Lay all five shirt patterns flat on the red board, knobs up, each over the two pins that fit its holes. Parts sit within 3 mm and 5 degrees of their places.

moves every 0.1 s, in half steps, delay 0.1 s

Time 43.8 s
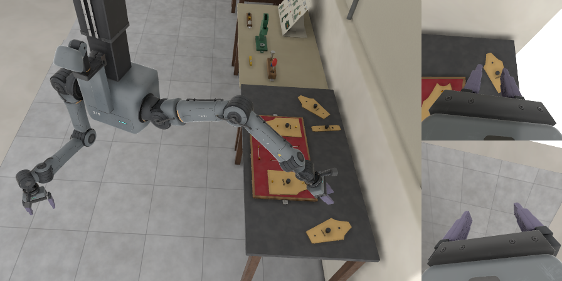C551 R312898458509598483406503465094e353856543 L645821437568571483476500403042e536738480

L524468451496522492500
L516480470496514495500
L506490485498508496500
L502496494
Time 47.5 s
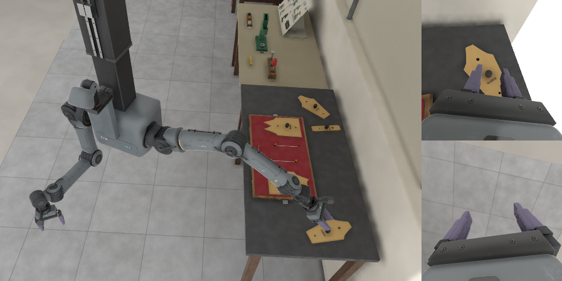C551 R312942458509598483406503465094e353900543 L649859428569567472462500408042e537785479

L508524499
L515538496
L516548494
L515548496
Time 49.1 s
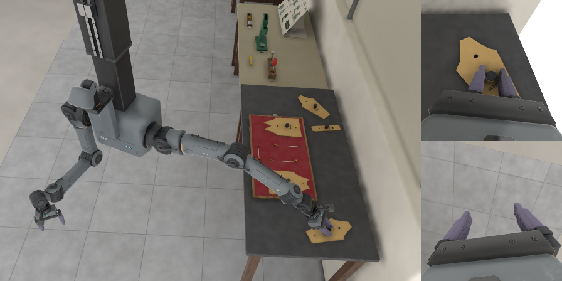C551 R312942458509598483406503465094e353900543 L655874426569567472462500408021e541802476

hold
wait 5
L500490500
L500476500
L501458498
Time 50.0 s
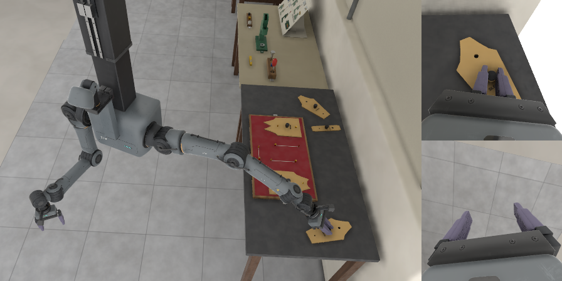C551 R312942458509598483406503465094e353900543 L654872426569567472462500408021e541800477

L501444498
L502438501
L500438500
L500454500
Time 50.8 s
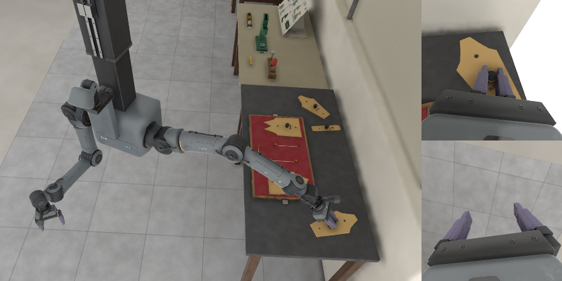C551 R312942458509598483406503465094e353900543 L655855426569567472462500408021e539790478

hold
B496499505
B485496518
B470493535
B458489550
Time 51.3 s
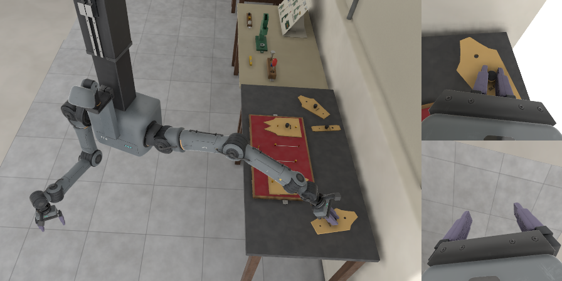C551 R315941457510598483408502462094e354900546 L659855438570567474466500406021e543790492

B451487558
B450486559
B456488552
B468491539
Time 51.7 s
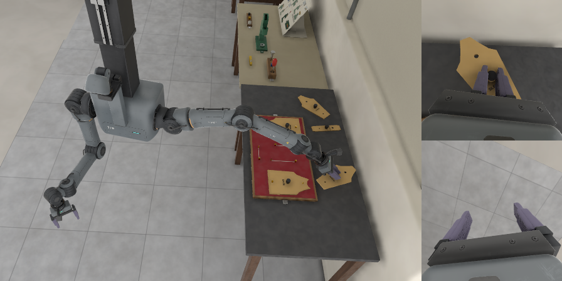C551 R334942467513598486416503446094e355900558 L675855508573567487482500402021e551790538

B483496521
B492499510
B486501516
B471501534
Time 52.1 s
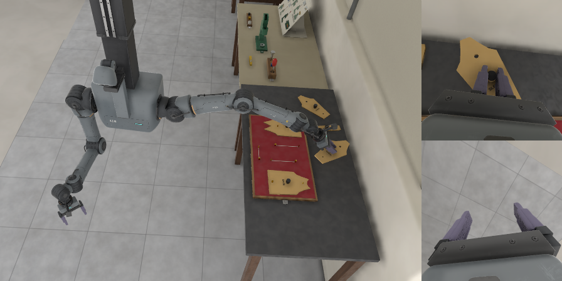C551 R340941467513598486420502440094e356900562 L678855534574567492490499401021e553790553

B456500550
L503498524501500498500 B448500558
B448500558
B455500551
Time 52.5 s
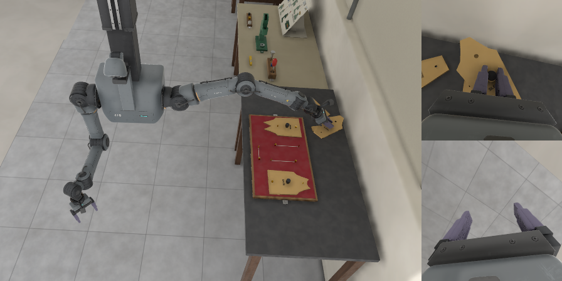C551 R361943482516598490431503428094e360900574 L683854604575567505507500400021e556790598

B467500538
B483500520
hold
hold
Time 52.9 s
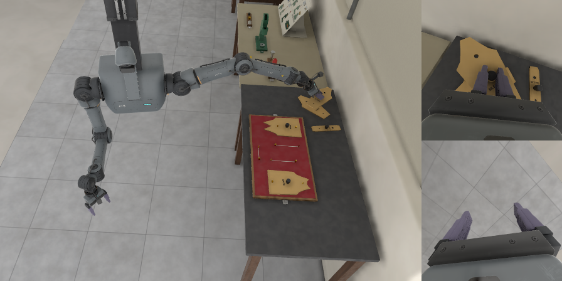C551 R369943488516598490437503423094e361900580 L680855633574567510514500401021e554790618

L501500491
hold
hold
hold
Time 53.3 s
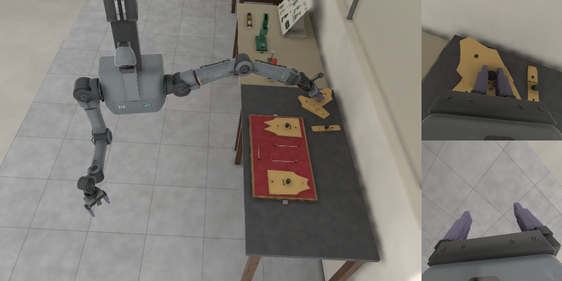C551 R369942485516598490437503423094e361900579 L681855630574567510514500401021e554790617

hold
hold
hold
L499498502
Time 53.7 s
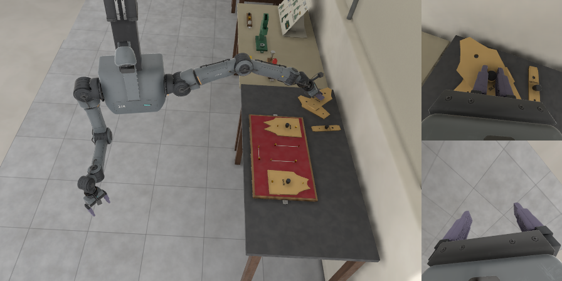C551 R369942485516598490437503423094e361900579 L681855631574567510514500401021e554790617

L500490500
L497480493500502500500
L483468469500508500500
L467464443500516500500
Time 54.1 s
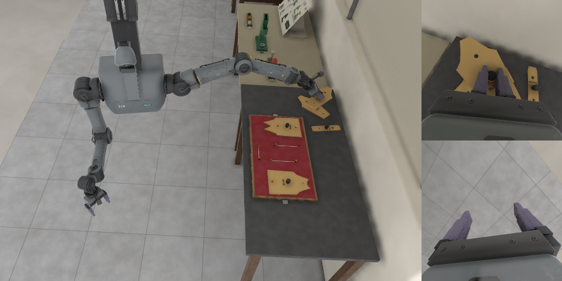C551 R369942486516598490437503423094e361900579 L680852629574567509513500401021e553785617

L456472423500520500500
L448484413499522502500
L445492408499522502500
L445496408500522500500
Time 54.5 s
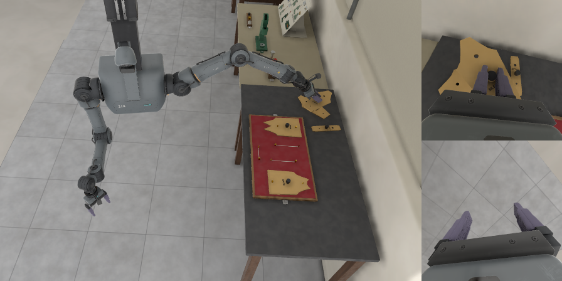C551 R369942486516598490437503423094e361900579 L669846612575567498497500400021e545770616

L446498409500522500500
L446500409499520502500
L446500409499520502500
L446500409500520500500
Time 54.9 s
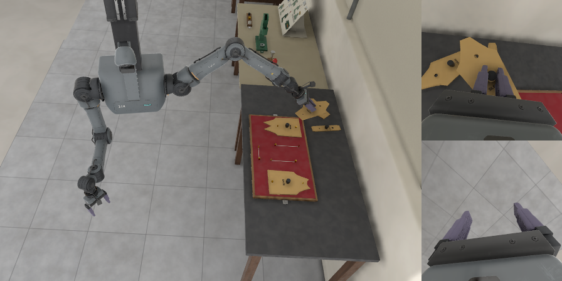C551 R369942486516598490437503423094e361900579 L656846589573567485480500402021e540762614

L444500410500520500500e480474479
L444500410502522501500
L446500409500522500500
L446500409499520502500
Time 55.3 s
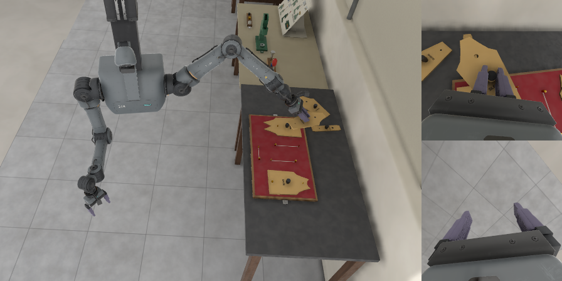C551 R369942486516598490437503423094e361900579 L645846571570567475466501406021e536757609

L445500411499520502500e494494508
L445500411500522500500e506508533
L444502410500522500500e514520539
L444506410500522500500e511516515
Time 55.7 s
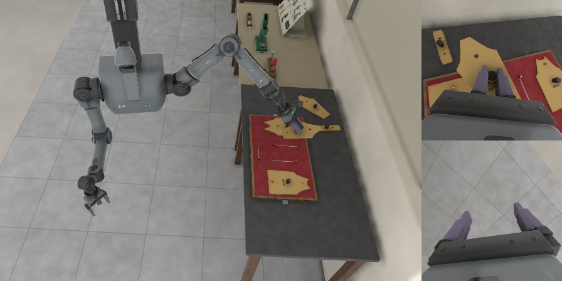C551 R369942486516598490437503423094e361900579 L632846551565567464451500413021e536758614

L445514411500522500500
L446522413500522500500
L450538421500520500500
L460554435499516502500
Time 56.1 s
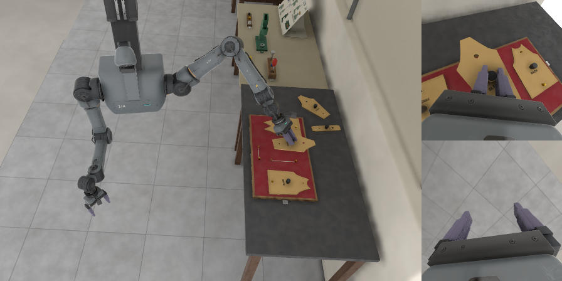C551 R369942486516598490437503423094e361900579 L620850531558567454437501422021e539761610

L474558460499510502500
L488552482500506500500
L496538495
L500522500
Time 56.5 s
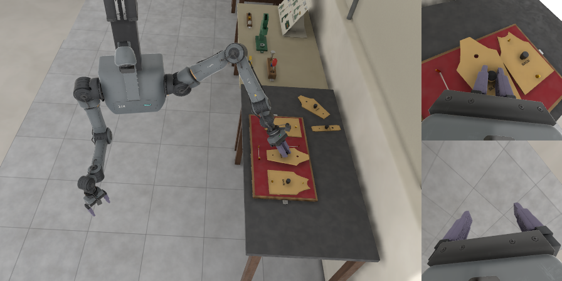C551 R369942486516598490437503423094e361900579 L615862524554567450432500427021e545767607

L502508501
hold
L500500500
hold
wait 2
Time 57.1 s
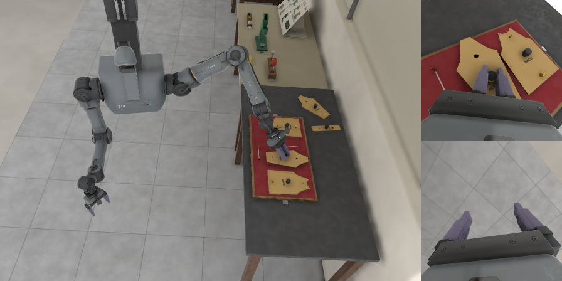C551 R369942486516598490437503423094e361900579 L615864524554567450432500427021e545768607

hold
L501500498
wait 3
L500502500
L500506497
L500510497
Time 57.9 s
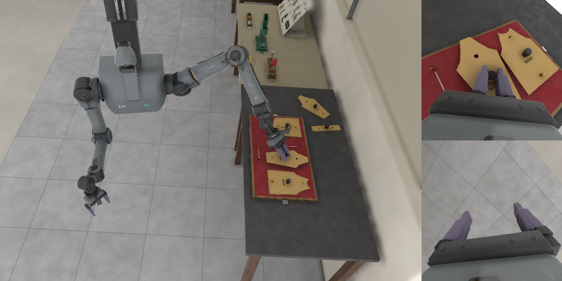C551 R369942486516598490437503423094e361900579 L615865523554567450432500427021e545769607

L501510498
L500508500
L500508500
L500512500
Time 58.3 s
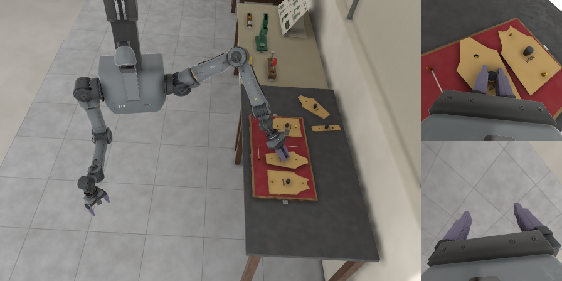C551 R369942486516598490437503423094e361900579 L615867523554567450432500427021e546770606

L500512500
L500510500
L500510500
hold
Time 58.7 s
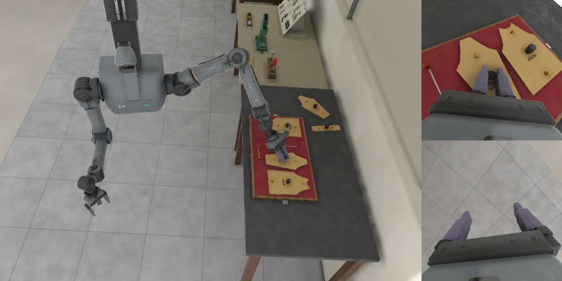C551 R369942486516598490437503423094e361900579 L615869523554567450432500427021e547772606

L500502500
L500500500
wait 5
L501500498500500500511
hold
hold
hold
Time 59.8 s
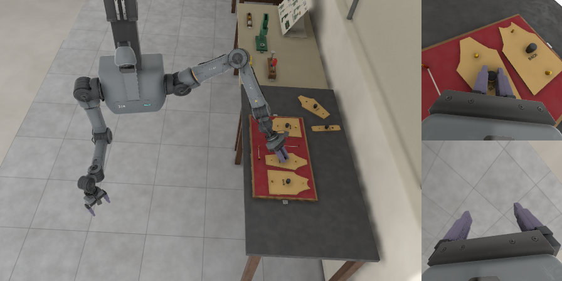C551 R369942486516598490437503423094e361900579 L615870523554567450432500427030e547772606

hold
hold
L499496502
L499486502
L504472508500498500510
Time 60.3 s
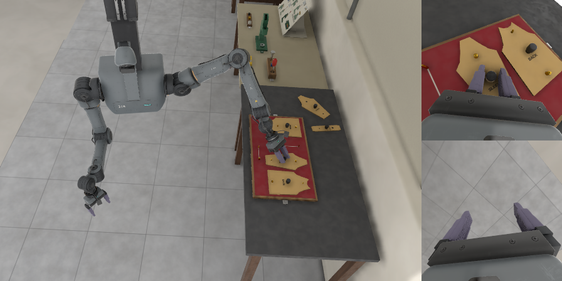C551 R369942486516598490437503423094e361900579 L615869523554567450432500427032e547771606

L514454522500494500500
L525448542500490500500
L538456568502486501500
L545470585502482501500
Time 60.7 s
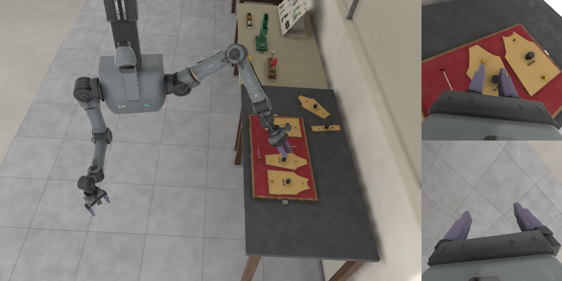C551 R369942486517598490437503423094e361900579 L619860530557567453436500423038e542765611

L551482591500482500500
L553490593499482502500
L550496593500482503500
L550498593502482501500e495498514
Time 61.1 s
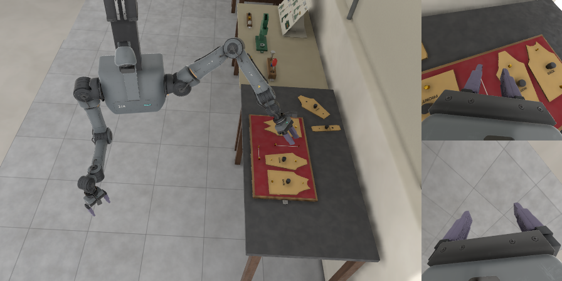C551 R369942486517598490437503423094e361900579 L632856553563568463449499414042e540763617

L553500593502482501500
L553500593502484501500
L550500593500484500500
L550500593500482500500
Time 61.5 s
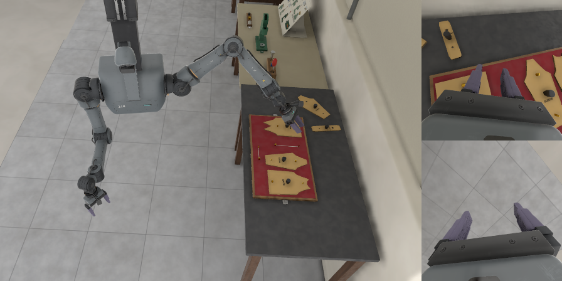C551 R369942486517598490437503423094e361900579 L642856571566569470459500409042e540765621

L550502593502482501500
L551500591502482501500
L551500591500482500500
L550500593500482500500
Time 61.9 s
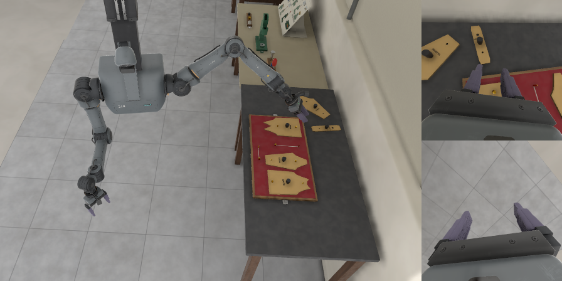C551 R369942486517598490437503423094e361900579 L655856595569569481474500404042e542769624

L547502594502482501500
L550500593502482501500
L550502593500484500500
L546506588500484500500
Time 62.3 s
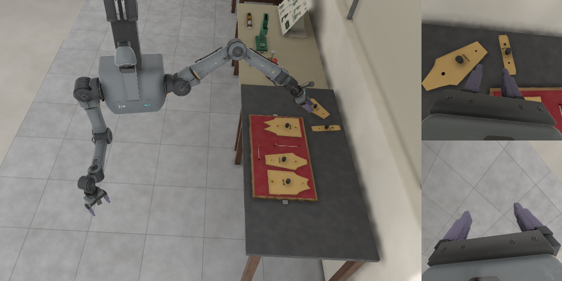C551 R369942486517598490437503423094e361900579 L664856613570570489485500401042e546776626

L541508577500484500500
L532510559500488500500
L518512534500492500500
L507510515
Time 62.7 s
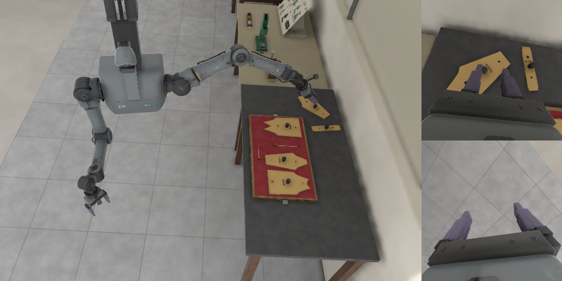C551 R369942486517598490437503423094e361900579 L672858628571571496495499400042e550785627

L502506504
hold
hold
L506510502
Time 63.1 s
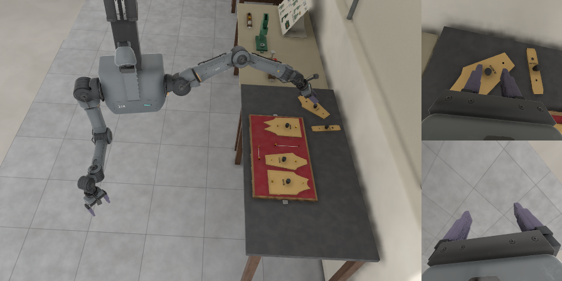C551 R369942486516598490437503423094e361900579 L673859629571571497496499400042e550785627

L510522502
L515538503
L521548505502498501500
L519550504
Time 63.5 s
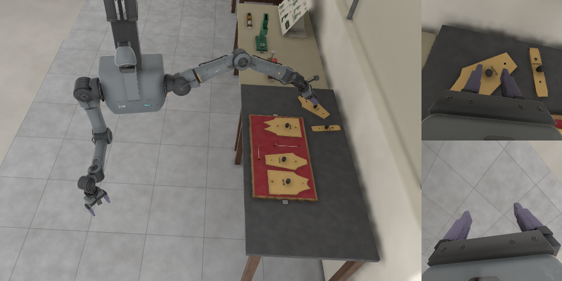C551 R369942486516598490437503423094e361900579 L676867630570571498497500400042e554794625

L516540501
L512526501
L506516499
L503506500
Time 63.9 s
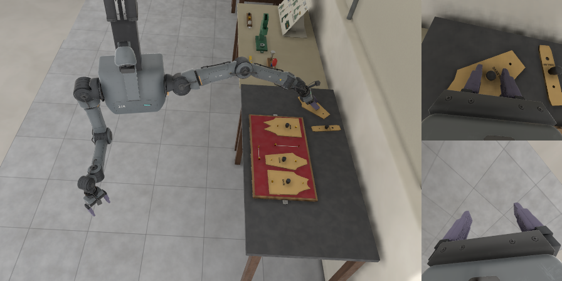C551 R369942486516598490437503423094e361900579 L679873630570571498497500400042e556802623

hold
hold
L499500502500500500460
L499500502500500500460
L500500500500500500460
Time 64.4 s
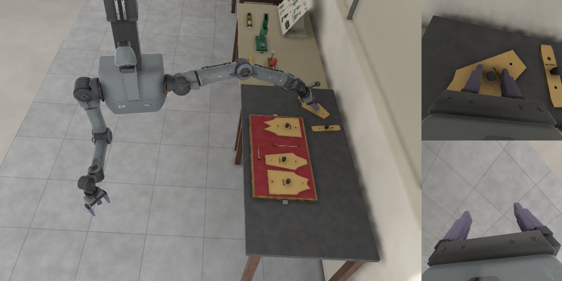C551 R369942486516598490437503423094e361900579 L679874630570571498497500400042e556802623

hold
hold
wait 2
L500500500500500500463
hold
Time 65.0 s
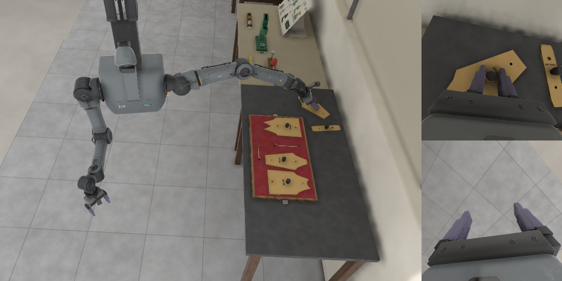C551 R369942486516598490437503423094e361900579 L679874630570571498497500400021e556802623

hold
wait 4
L500490500
L500478500
L498458496
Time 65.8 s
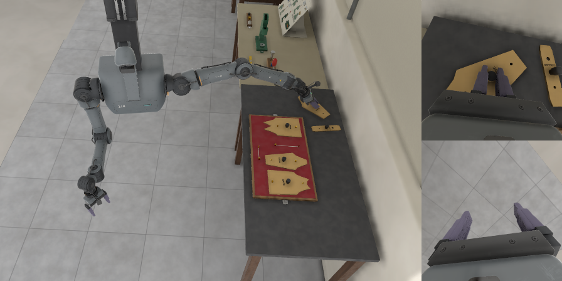C551 R369942486516598490437503423094e361900579 L679872630571571498497500400021e556801624

L490444486500496500500
L477436467500486500500
L463442445500480500500
L451458427500478500500
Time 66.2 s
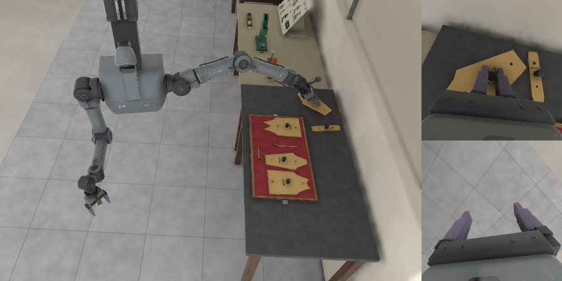C551 R369942486516598490437503423094e361900579 L674859623571571504506500400021e552785622

L444474420500476500500
L442486418500474500500
L442494418499474502500
L441498417499474502500
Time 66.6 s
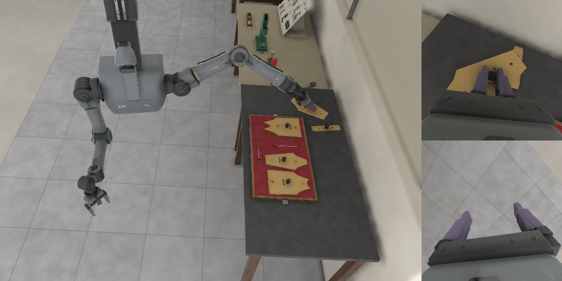C551 R369942486516598490437503423094e361900579 L660855603568571519527500404021e548775615

L441500417500474500500
L441502417500474500500e502494445
L441502417500474500500e502500438
L442502418500476500500e504508435
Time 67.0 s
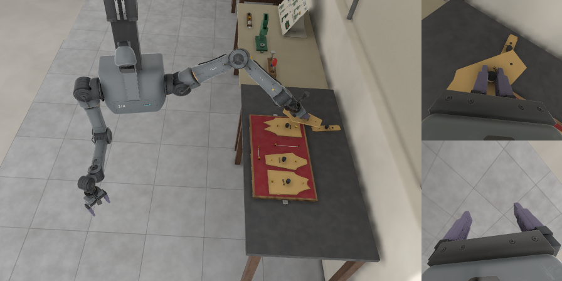C551 R369942486516598490437503423094e361900579 L648854587564570530543500410021e548773604

L442502418499476502500e503512429
L442502418499474502500e498512418
L439506419500474500500e491512408
L439512419500474500500e478512395
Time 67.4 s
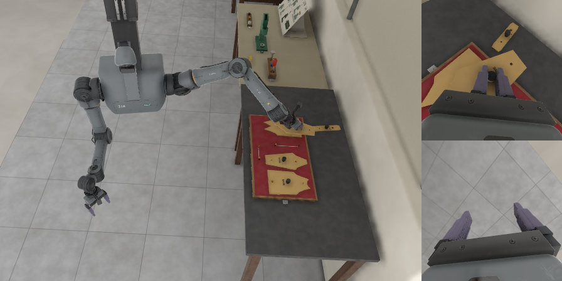C551 R369942486516598490437503423094e361900579 L635855568557570542559500419021e547775586

L443518421499474502500e475520392
L451530434500478503500
L465538452500484500500
L483532476500492500500
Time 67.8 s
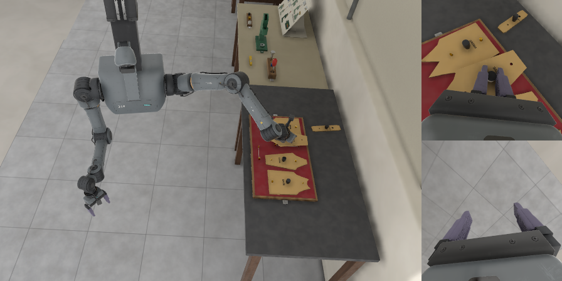C551 R369942485516598490437503423094e361900579 L624861554549571551572500430021e543782566

L496520495
L502508501500500500500
L502502501
hold
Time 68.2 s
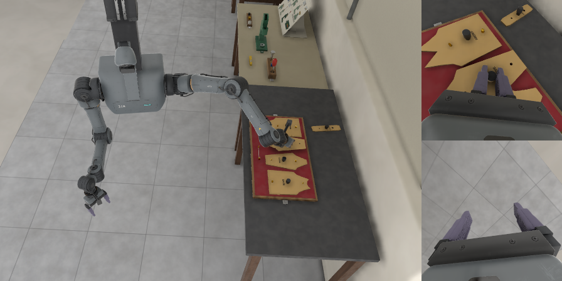C551 R369942486516598490437503423094e361900579 L623864553549571551572500431021e543783565

hold
hold
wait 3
L500504500
L499508502
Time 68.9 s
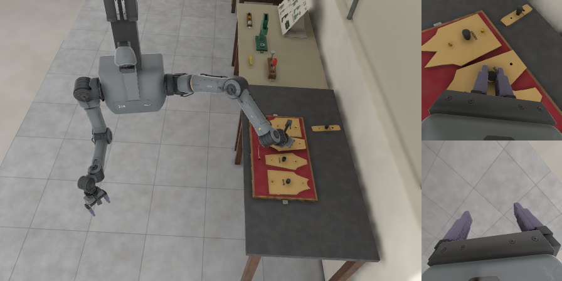C551 R369942486516598490437503423094e361900579 L623864553549571551572500431021e543784565

L499510502
L500510500
L500512500
L501512498
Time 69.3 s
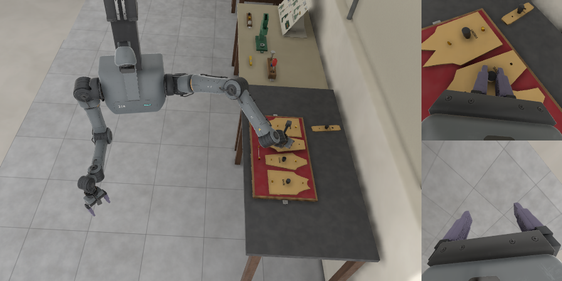C551 R369942486516598490437503423094e361900579 L623866553549571551572500431021e543785565

L500512500
L500510500
L500508500
L500508500
